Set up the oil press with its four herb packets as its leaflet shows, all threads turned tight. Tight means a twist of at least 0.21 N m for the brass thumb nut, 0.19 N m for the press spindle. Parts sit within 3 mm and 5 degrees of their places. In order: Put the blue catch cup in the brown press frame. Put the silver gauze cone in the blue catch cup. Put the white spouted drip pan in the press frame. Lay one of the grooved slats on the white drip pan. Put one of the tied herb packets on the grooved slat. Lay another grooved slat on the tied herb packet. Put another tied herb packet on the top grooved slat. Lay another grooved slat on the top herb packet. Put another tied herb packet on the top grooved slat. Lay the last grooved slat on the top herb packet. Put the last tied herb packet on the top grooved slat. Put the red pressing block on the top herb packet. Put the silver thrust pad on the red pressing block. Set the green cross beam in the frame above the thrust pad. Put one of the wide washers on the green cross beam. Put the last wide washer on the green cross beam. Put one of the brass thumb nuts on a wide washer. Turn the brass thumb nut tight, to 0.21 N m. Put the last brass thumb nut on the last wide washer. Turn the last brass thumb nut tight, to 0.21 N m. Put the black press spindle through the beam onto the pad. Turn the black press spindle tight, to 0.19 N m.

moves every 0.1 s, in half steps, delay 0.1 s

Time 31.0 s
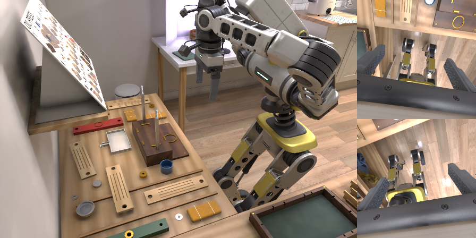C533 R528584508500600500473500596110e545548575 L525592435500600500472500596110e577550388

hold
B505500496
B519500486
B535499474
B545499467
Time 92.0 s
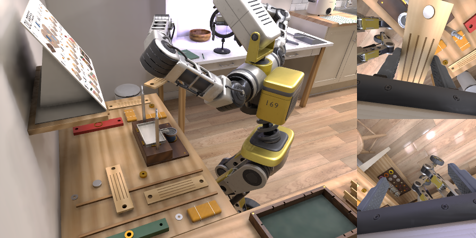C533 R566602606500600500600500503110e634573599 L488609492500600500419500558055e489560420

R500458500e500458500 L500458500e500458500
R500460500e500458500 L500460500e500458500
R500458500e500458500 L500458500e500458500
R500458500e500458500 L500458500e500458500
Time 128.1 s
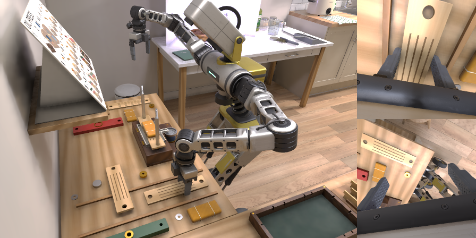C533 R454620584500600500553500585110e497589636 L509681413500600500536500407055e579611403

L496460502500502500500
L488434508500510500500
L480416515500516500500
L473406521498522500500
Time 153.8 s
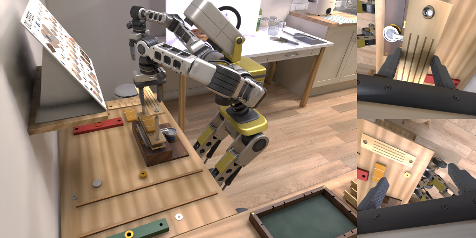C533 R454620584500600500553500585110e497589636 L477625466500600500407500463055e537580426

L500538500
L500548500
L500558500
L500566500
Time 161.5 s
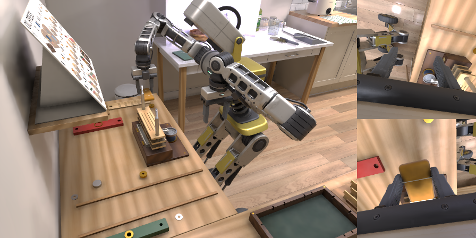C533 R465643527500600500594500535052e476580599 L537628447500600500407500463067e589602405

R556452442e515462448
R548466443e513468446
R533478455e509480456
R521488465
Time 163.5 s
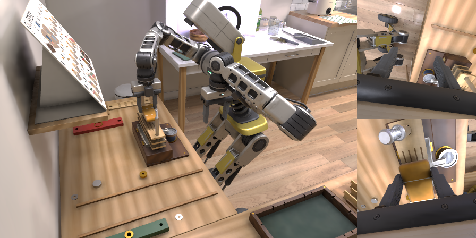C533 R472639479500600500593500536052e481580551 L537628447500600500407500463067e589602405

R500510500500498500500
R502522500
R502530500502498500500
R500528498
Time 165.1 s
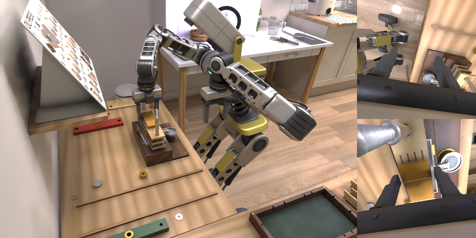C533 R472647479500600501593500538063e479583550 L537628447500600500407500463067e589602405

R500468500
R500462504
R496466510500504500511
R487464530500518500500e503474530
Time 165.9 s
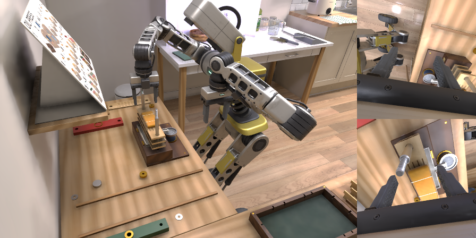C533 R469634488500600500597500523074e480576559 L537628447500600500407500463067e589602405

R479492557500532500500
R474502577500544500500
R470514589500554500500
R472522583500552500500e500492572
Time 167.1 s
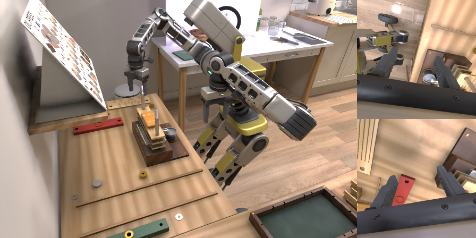C533 R454646530500600500579500438074e478577599 L537628447500600500407500463067e589602405

R474544581500540500500e492560574
R480530559500528500500e499540552
R485520540500518500500e503524532
R487522538502518500500e503528532
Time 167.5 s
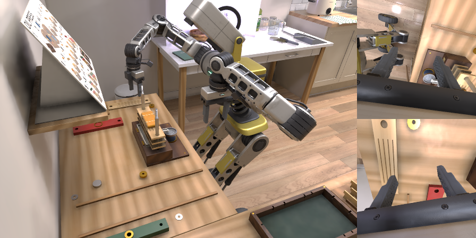C533 R449654544500600499561499421074e477585610 L537628447500600500407500463067e589602405

R483530548502524500500e503536538
R478542563500530500500e509538546
R476550569500530500500e511546548
R483548552500522500500e509542538
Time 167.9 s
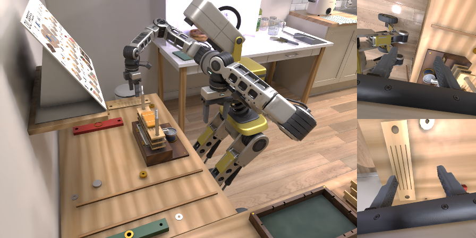C533 R445662557500600500543500410074e479595621 L537628447500600500407500463067e589602405

R491538528500514500500
R496522510
hold
hold
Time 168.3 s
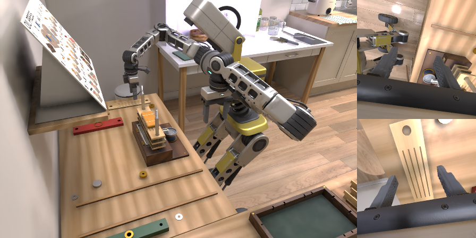C533 R443669563500600500535500406074e479599623 L537628447500600500407500463067e589602405

hold
R500514500
R500532500
R500546502
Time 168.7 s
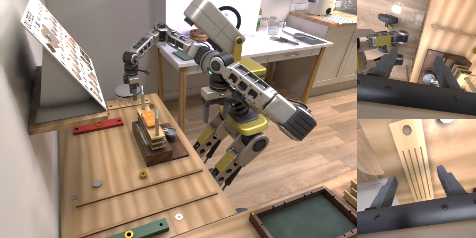C533 R443672563500600500535500406074e479600623 L537628447500600500407500463067e589602405

R500546502e492530500
R500536500e494528502
R500524500
R500512500
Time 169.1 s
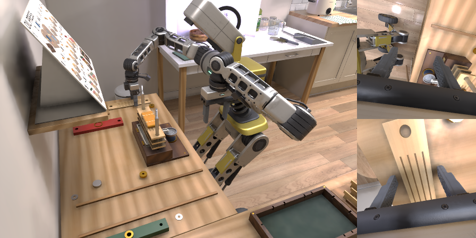C533 R443679563500600500535500406074e477604623 L537628447500600500407500463067e589602405

hold
R500500500
R500500500500500500472
hold
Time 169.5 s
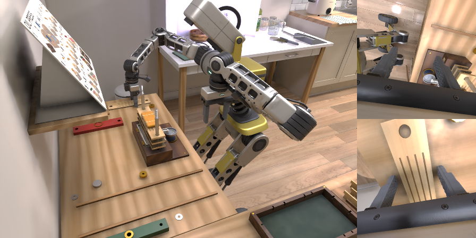C533 R443680563500600500535500406074e477605623 L537628447500600500407500463067e589602405

hold
hold
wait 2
R502482492500498500500
R504462482500492500500
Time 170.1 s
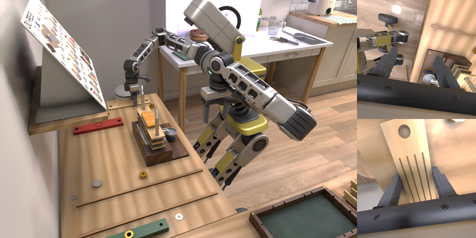C533 R443680563500600500535500406055e477604623 L537628447500600500407500463067e589602405

R507440466500482500500
R511426452500474500500
R514420442500468500500
R514424440500466500500
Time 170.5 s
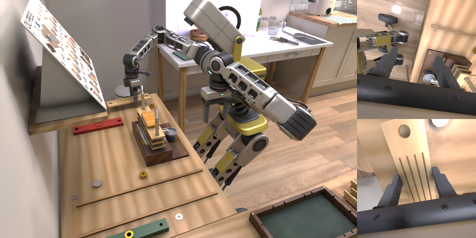C533 R445667554500600500549500413055e475599617 L537628447500600500407500463067e589602405

R511440450500472500500e491466462
R509458462500480500500
R507466470500484500500
R505466470500484500500
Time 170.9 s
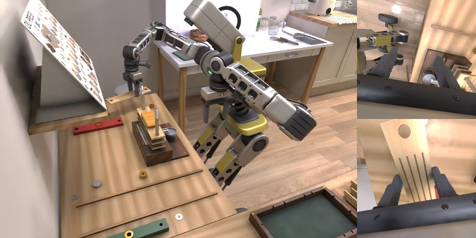C533 R447656545500600500564500423055e474594612 L537628447500600500407500463067e589602405

R509452458500478500500
R512436442498472500500
R514426434500468500500
R514422432500468500500
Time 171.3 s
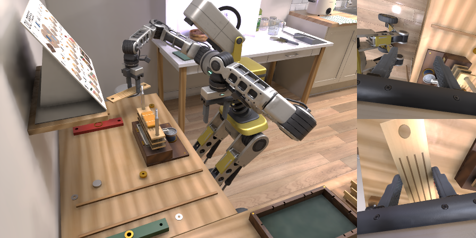C533 R450643534500600500578500437055e472587601 L537628447500600500407500463067e589602405

R514422430500468500500
R514426432500470500500
R510436442500476500500e508470440
R509450454498484500500e511474452
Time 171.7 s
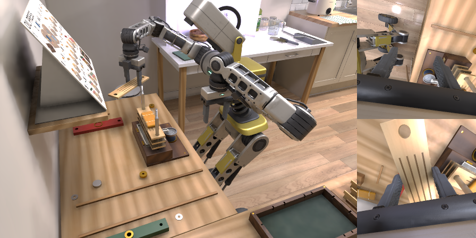C533 R453627519500600501590500456055e473581586 L537628447500600500407500463067e589602405

R507464466498488500500
R505470472500490500500
R509464460500484500500
R517454444500476500500
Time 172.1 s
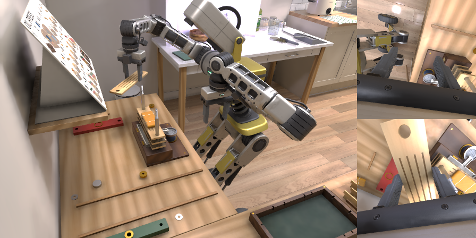C533 R454619512501600500594500465055e475578578 L537628447500600500407500463067e589602405

R528452427500464502500
R534458421500456502500
R534472431500458500500
R531484445498464500500
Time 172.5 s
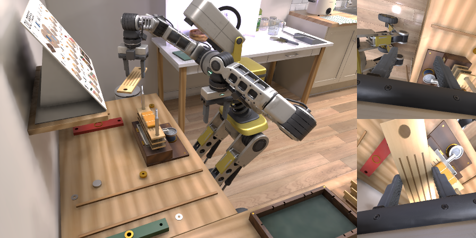C533 R459610498500600500599500489055e478575565 L537628447500600500407500463067e589602405

R525494459498470500500
R523498465500474500500
R531506455500466500500
R539514445500456500500
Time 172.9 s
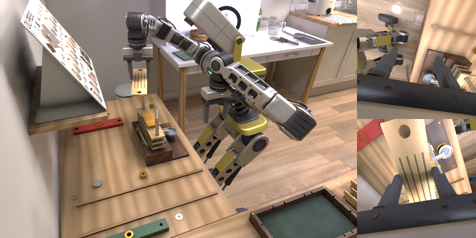C533 R466608487500600500599500516055e483576552 L537628447500600500407500463067e589602405

R531524455500466500500
R517528474498482500500
R506518490498492500500
R502506498
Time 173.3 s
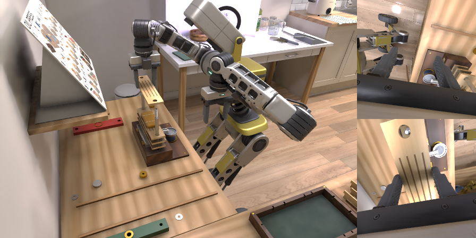C533 R472612479500600500593500536055e484578547 L537628447500600500407500463067e589602405

hold
hold
R500512502
R500524502
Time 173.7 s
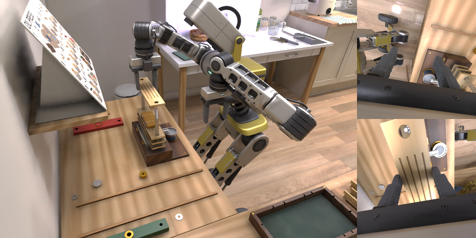C533 R472613479500600500593500537055e483579548 L537628447500600500407500463067e589602405

R498530502
R498532500
R500540500
R500548500
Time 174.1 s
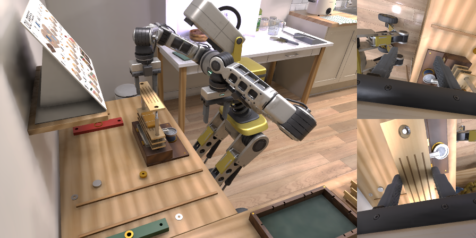C533 R472620479500600500593500537055e480582549 L537628447500600500407500463067e589602405

R500542500
R500534500e492508504
R500540500e492510504
R500552502e488516504
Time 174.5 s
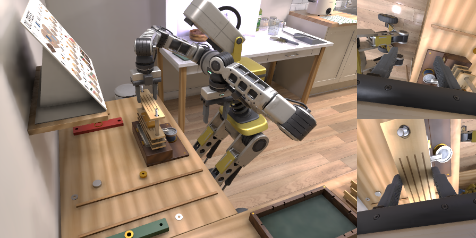C533 R472629479500600500593500537055e478585551 L537628447500600500407500463067e589602405

R500558500
R500556500
R500540500
R500522500
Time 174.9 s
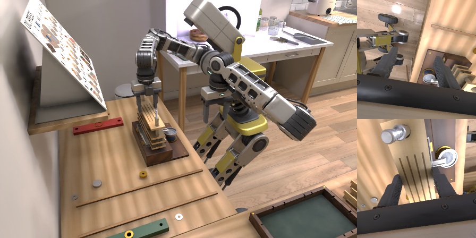C533 R472640479500600500593500537055e476588551 L537628447500600500407500463067e589602405

R500510500
hold
hold
hold
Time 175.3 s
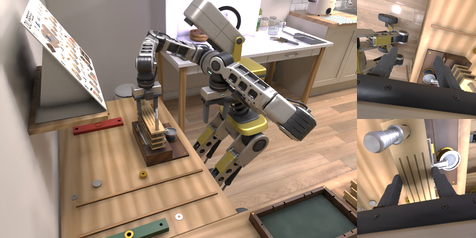C533 R472643479500600500593500537055e475590552 L537628447500600500407500463067e589602405

R500498500500500500512
hold
hold
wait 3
R500488500
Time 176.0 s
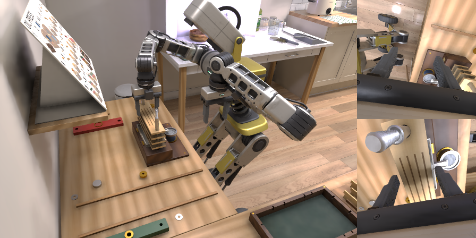C533 R472643479500600500593500537067e475590552 L537628447500600500407500463067e589602405

R500474500
R500464504
R496460510500502500500
R489450528500508500500
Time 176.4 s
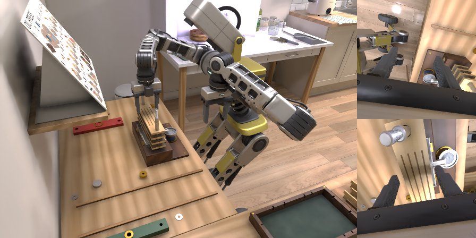C533 R472637480500600500593500537067e476587552 L537628447500600500407500463067e589602405

R483444546500512502500
R481454549502510502500
R483468540502510502500
R485478536500510502500
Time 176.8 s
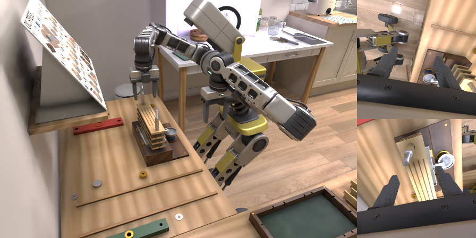C533 R469628488499600500595501530067e476583559 L537628447500600500407500463067e589602405

R485480540500512502500
R476478559500520504500
R466476573500530506500
R466484567498534506500
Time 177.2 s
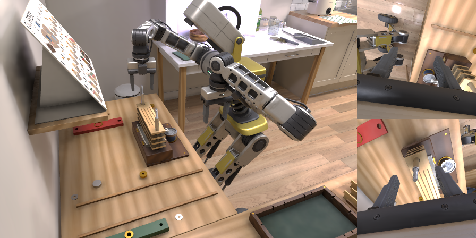C533 R464622499496600500598504517067e474579572 L537628447500600500407500463067e589602405

R473494553498532506500e503486548
R479502539500528506500
R479504535500528506500
R465510549498536506500
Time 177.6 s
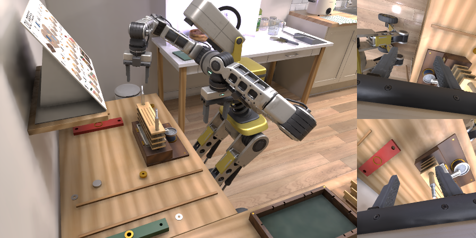C533 R458621510491600501599509494067e475577581 L537628447500600500407500463067e589602405

R450514565496544508500
R448516567494542508500
R454514557496534506500
R465510541498522504500
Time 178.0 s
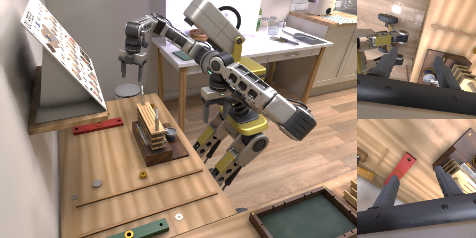C533 R448624523486599501593513465067e475580593 L537628447500600500407500463067e589602405

R473508529498516504500
R467512535498520506500
R457514547496526506500
R461512545496524504500
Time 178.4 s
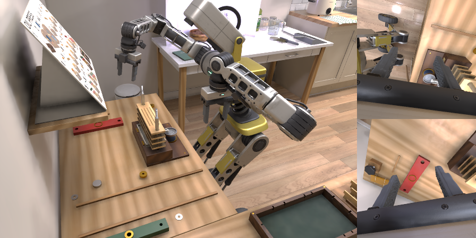C533 R440626531483599501585516450067e475582599 L537628447500600500407500463067e589602405

R471508533498518504500
R484504516
R494502506
hold
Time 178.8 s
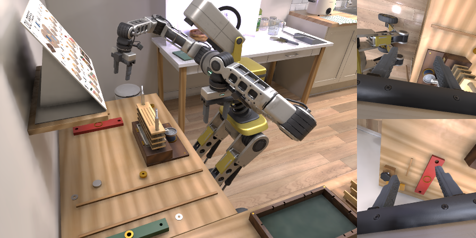C533 R435628537481598502579516441067e475583602 L537628447500600500407500463067e589602405

hold
hold
B500500507
B500500519
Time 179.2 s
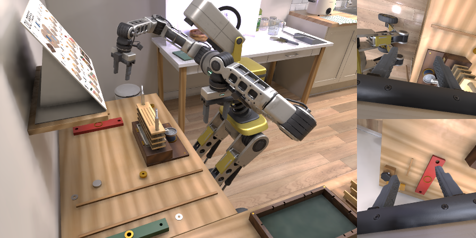C533 R435628537481598502580516442067e474583601 L538628447500600500407500463067e589602405

B500500532
L502500500 B500500544
R500500498 L502500500 B500500555
B500500564
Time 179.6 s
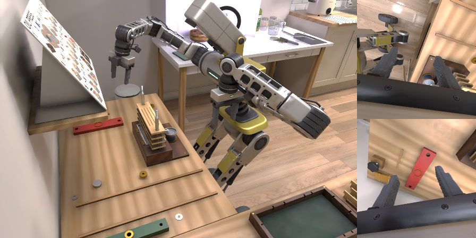C533 R436628520481598499586516452067e467583589 L549628443500600500413500452067e605602409

R502500496 B500500570
B500500574
L502500500 B500500575
B500500574
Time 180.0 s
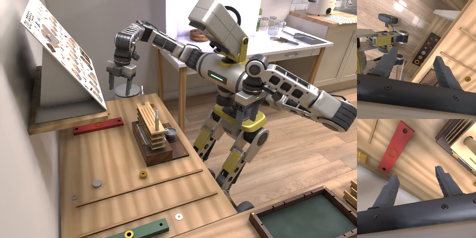C533 R441628494481598496594516470067e459583571 L566628441500600500423500436067e625602416

B500500571
B500500566
B500500558
R498500502 B500500547
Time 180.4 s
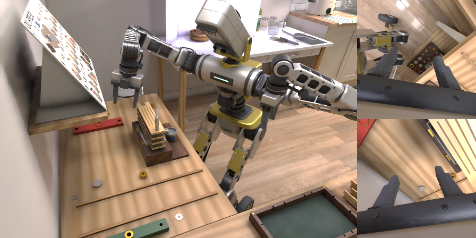C533 R453628466483598492598517492067e453583542 L588628443500600500440500420067e653602435

L498500500 B500500536
B500500523
B500500510
R498500502 L498500500
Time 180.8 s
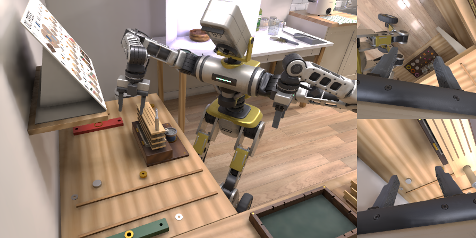C533 R459628458483598490599517499067e453583533 L594628445500600500446500416067e660602441

hold
hold
hold
R496492518498504500460
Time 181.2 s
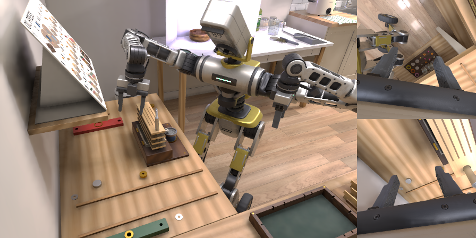C533 R458628458484598490599516499067e453583534 L594628445500600500446500416067e660602441

R493484540498510500460
R488472564496518500473
R486468580494522502500
R486470576494520502500
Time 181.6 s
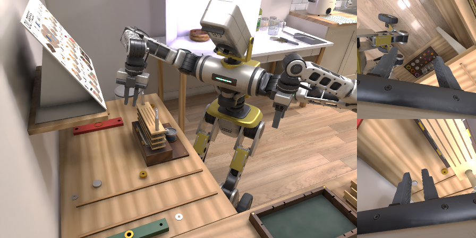C533 R456623471482598489598517487020e450583546 L594628445500600500446500416067e660602441

R490476560496516500500
R491482544498514500500
R491484542498512500500
R486480558496518500500
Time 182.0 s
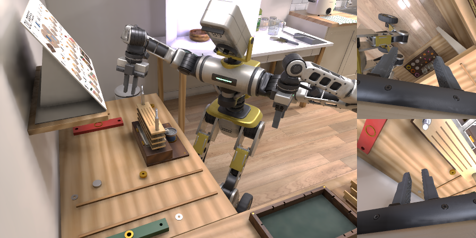C533 R454618482480597488596517476020e449585556 L594628445500600500446500416067e660602441

R480474579492524500500
R472472593490530502500
R467476597490534502500
R464486585490534500500e506538570
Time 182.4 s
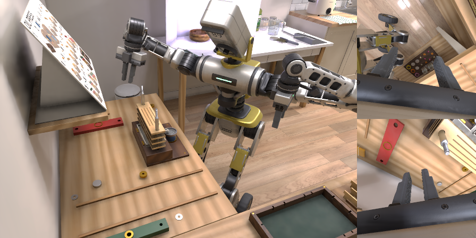C533 R448613501476596486588515455020e448592572 L594628445500600500446500416067e660602441

R466494569490530500500
R471498549492524500500
R475504533494518500500
R461514533494518500500
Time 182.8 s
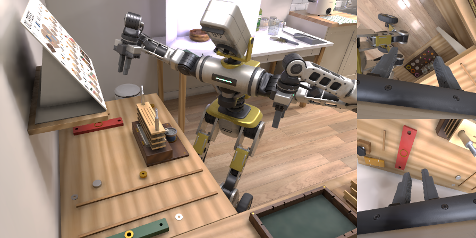C533 R442612512474595484578511439020e449599582 L594628445500600500446500416067e660602441

R441526542492522500500
R423542542492524500500
R415552534492520500500
R411556526494516500500
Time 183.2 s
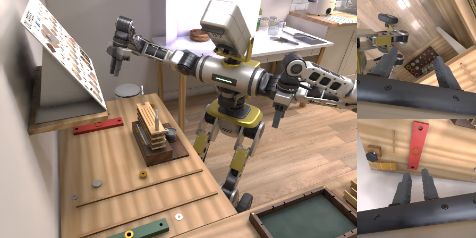C533 R426621520471594482567507426020e450610589 L594628445500600500446500416067e660602441

R411558522494514500500
R414560516496512500500
R420558512496508500500
R436546508498504502500
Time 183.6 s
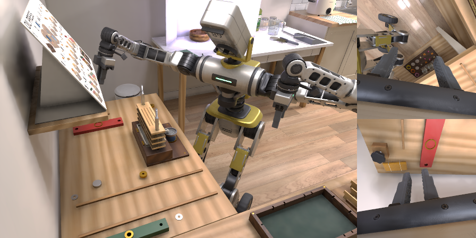C533 R408633524470594482561504421020e452616592 L594628445500600500446500416067e660602441

R454532505498504502500
R462526501
R458530503498504500500
R442544504498504500500
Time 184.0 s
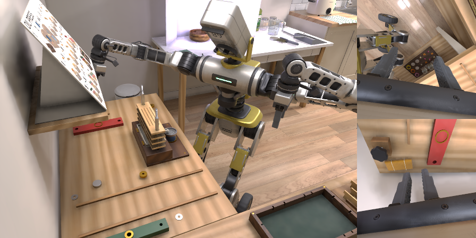C533 R398640525470593482558503419020e451617591 L594628445500600500446500416067e660602441

R426556506498506500500
R416564508498506500500
R416568508496506502500
R420568506496506502500
